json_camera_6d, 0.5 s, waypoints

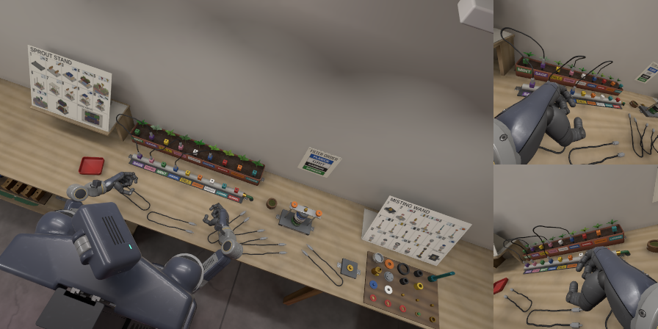R -179 216 1331, -82 -13 56, 46 -72 51, 12, tips 18 28 106, 17 66 108, 6 43 74, -10 40 66, -21 39 59. L -503 102 1344, 76 43 49, -13 84 -53, 12, tips 18 -27 107, 18 -66 108, 7 -43 75, -10 -41 65, -21 -39 59. Base. Camera 1471, 15 -51 -85
{"right": {"position": [-0.179, 0.216, 1.331], "rotation": [-0.342, -0.679, -0.649, 0.463, -0.723, 0.513], "gripper": 0.012, "thumb": [0.018, 0.028, 0.106], "index": [0.017, 0.066, 0.108], "middle": [0.006, 0.043, 0.074], "ring": [-0.010, 0.040, 0.066], "little": [-0.021, 0.039, 0.059]}, "left": {"position": [-0.503, 0.102, 1.344], "rotation": [0.639, -0.338, -0.691, -0.130, 0.839, -0.529], "gripper": 0.012, "thumb": [0.018, -0.027, 0.107], "index": [0.018, -0.066, 0.108], "middle": [0.007, -0.043, 0.075], "ring": [-0.010, -0.041, 0.065], "little": [-0.021, -0.039, 0.059]}, "base": [0.000, 0.000, 0.000]}

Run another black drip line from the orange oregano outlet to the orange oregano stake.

{"right": {"position": [-0.178, 0.217, 1.331], "rotation": [-0.340, -0.679, -0.650, 0.463, -0.723, 0.513], "gripper": 0.012, "thumb": [0.018, 0.028, 0.106], "index": [0.017, 0.066, 0.108], "middle": [0.006, 0.043, 0.073], "ring": [-0.010, 0.040, 0.066], "little": [-0.021, 0.040, 0.059]}, "left": {"position": [-0.502, 0.102, 1.343], "rotation": [0.640, -0.337, -0.690, -0.130, 0.839, -0.529], "gripper": 0.013, "thumb": [0.017, -0.027, 0.106], "index": [0.018, -0.066, 0.108], "middle": [0.007, -0.043, 0.075], "ring": [-0.010, -0.041, 0.066], "little": [-0.021, -0.039, 0.059]}, "base": [0.001, -0.146, 0.002]}
